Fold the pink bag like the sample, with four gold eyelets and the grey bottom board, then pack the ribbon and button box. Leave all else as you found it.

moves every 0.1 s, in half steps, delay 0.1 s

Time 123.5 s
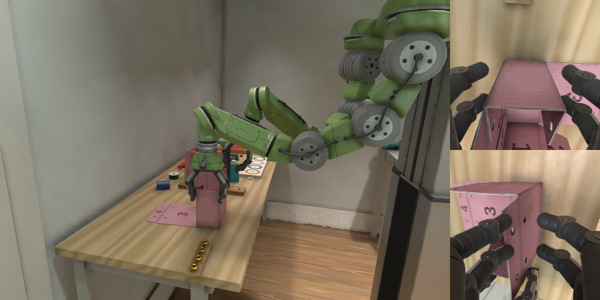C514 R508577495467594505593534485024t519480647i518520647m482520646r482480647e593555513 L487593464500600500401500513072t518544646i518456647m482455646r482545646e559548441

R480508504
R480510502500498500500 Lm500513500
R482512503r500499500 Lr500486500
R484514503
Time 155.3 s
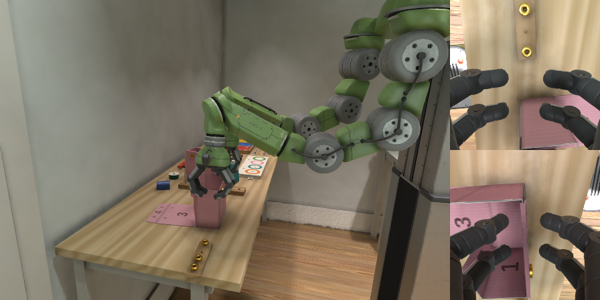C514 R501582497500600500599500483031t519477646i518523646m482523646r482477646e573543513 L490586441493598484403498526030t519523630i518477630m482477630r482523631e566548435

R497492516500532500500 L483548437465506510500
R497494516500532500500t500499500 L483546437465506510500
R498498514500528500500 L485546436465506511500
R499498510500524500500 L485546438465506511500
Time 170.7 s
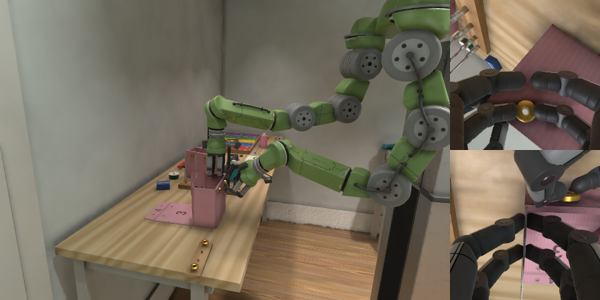C514 R492591506499600500487500401000t519495646i518507646m482505646r482493646e569535516 L505597497437562546495556417003t518512628i518493627m482486629r482516631e608566426

Rt500499500i500501500m500501500r500499500 Lt500511503i500485504m500491501r500507500
Rt500498500i500501500m500501500r500499500 Lt500509502i500487503m500490502r500508500
Rt500498500i500501500m500502500r500498500 Lm500491502
Rt500494500i500505500m500507500r500495500 Lm500493501r500503500
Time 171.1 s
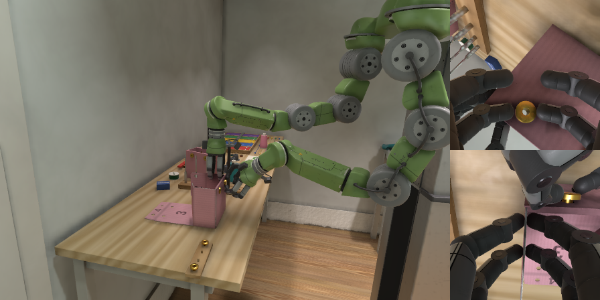C514 R492591506500600501487500401000t519493646i518509647m482507647r482490647e569535516 L505597498437562546495556417027t518522630i518480630m482480630r482521630e608566426

Rt500488500i500511500m500513500r500489500 Lm500495501
Rt500485500i500514500m500515500r500486500 Lm500499500
Rr500490500 Lm500501500
Lm500502500
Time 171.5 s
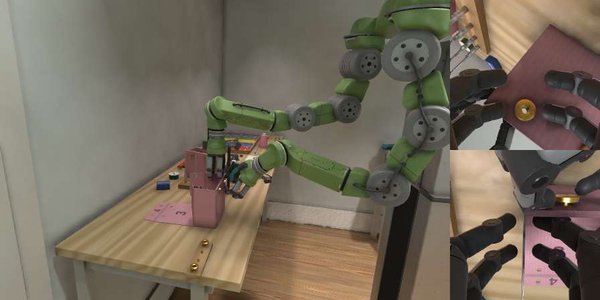C514 R493592506500600501487500401021t519481647i518518647m482518647r482481647e569535516 L505597498437562546495556417032t518524630i518476631m482474631r482524630e608566426

hold
R502494501
R502476501 L511496497
R504458501 L523494495
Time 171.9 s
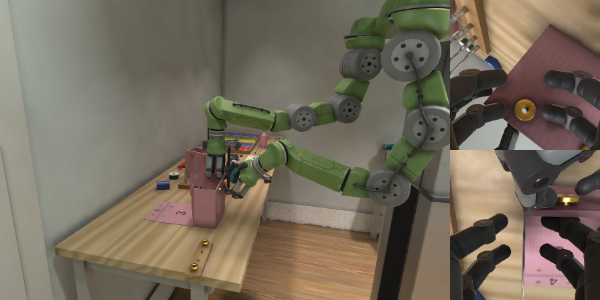C514 R493591506500600501487500401032t519476646i518524647m482523647r482476647e569535516 L505597498437562546495556417032t518524630i518476631m482476631r482524630e608566426

R504452501500502500500 L525492494500504500500
R505460504500508500500 L521490492497508501500
R503468509500522500500e492490504 L513486494494516504500
R503478516501534498500e496490507 L506484496492524506500e500506500
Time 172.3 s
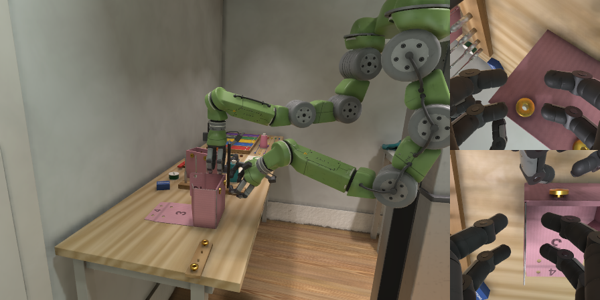C514 R493583507499600501484500401032t519476646i518524647m482524647r482476647e569531516 L509596496438563547493556417032t518524630i518476631m482476631r482524630e611565424

R504484520500538500500 L501482498489530507500e489504509
R504486518498538499500 L498480499487534508500e484498511
R506488519498538499500 L498480499487536508500
R504486518500538500500 L496478499487536506500
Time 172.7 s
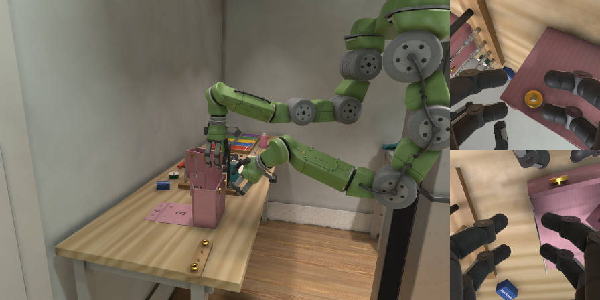C514 R493579510500600500459500409032t519476646i518524647m482524647r482476647e569529518 L509592496445564555473548417032t518524630i518476631m482476631r482524630e610566425

R505488516500538500500 L496480499487536506500
R505488516500538500500 L496480499487534508500
R505490516500538500500 L499482497487534508500
R505490516500538500500 L496478499487536508500
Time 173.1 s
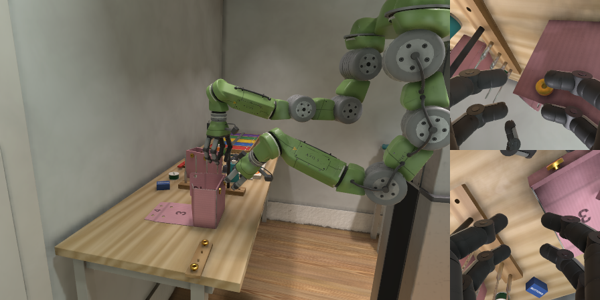C514 R494577514500600500435500424032t519476646i518524647m482524647r482476647e570527520 L509589496457566561449538423032t518524630i518476631m482476631r482524630e605565427

R505490516500538500500 L496480499487536506500
R505488516500538500500 L496482499487534506500
R506490515500538500500 L496482501487534506500
R504492514500538500500 L496484501487536508500
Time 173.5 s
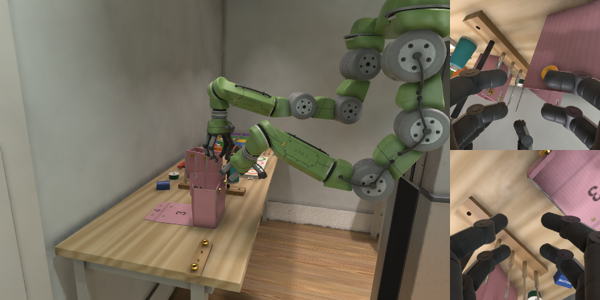C514 R495575517500600500417500445032t519476646i518524647m482524647r482476647e571524521 L508585496469570565429528436032t518524630i518476631m482476631r482524630e597564430

R504494514500538500500 L495488503487536508500
R504492514500538500500 L494490504487534508500
R504492512500538500500 L492492504487534506500
R504494512500538500500 L492494504487534506500
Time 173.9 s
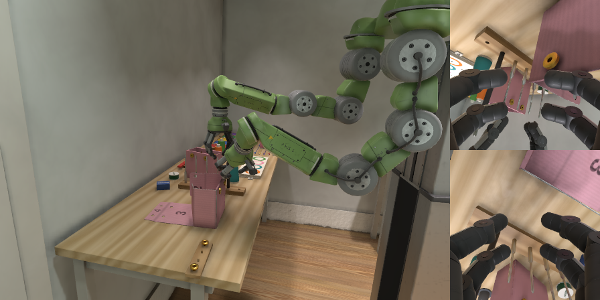C514 R495573520500600500405500470032t519476646i518524647m482524647r482476647e572522522 L507582496482575564413518454032t518524630i518476631m482476631r482524630e588561433

R505494510500538500500 L492496506487536508500
R505494510500538500500e501500504 L491498508487536508500
R505494510500538500500 L489500507487536508500
R504496512500538500500 L489502507487536508500
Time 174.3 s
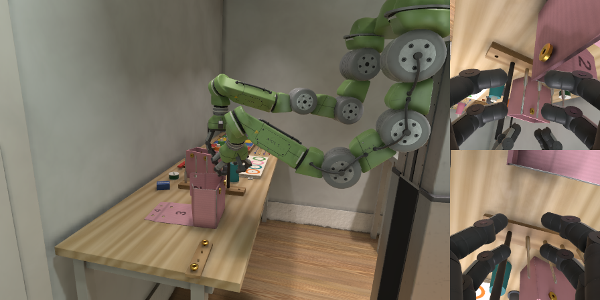C514 R495572523500600500400500498032t519476646i518524647m482524647r482476647e572521523 L505582497494580560403510477032t518524630i518476631m482476631r482524630e578557436

R503494509500538500500 L491502510487534506500
R505496510500538500500e499496504 L491504510487534506500
R505494510500538500500e497504503 L491502510489534509500
R505496510500536500500e497504503 L491502508489532509500e464476520
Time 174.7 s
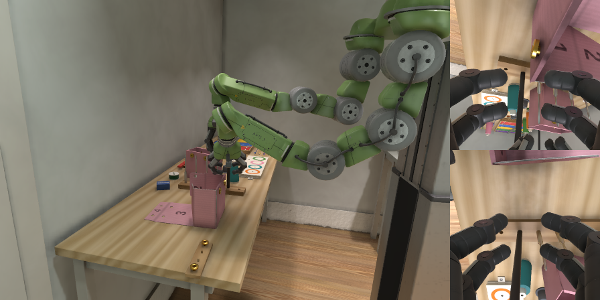C514 R496572525500600500403500526032t519476646i518524647m482524647r482476647e573520524 L503583499504585553400504502032t518524630i518476631m482476631r482524630e569553440

R503496505502524501500 L496500505492522506500e479478514
hold
hold
hold
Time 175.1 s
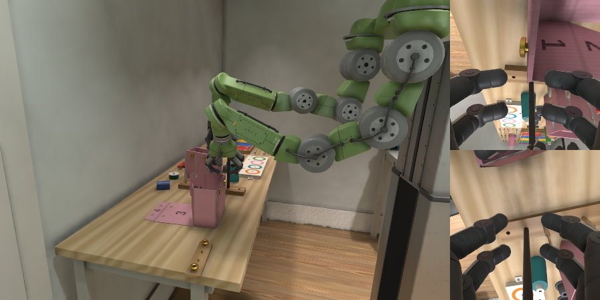C514 R496571526500600500410500543032t519476646i518524647m482524647r482476647e573520525 L501583500509588547402500518032t518524630i518476631m482476631r482524630e565550443

L501498498
hold
L500508500502498494500
L497520501504498482500
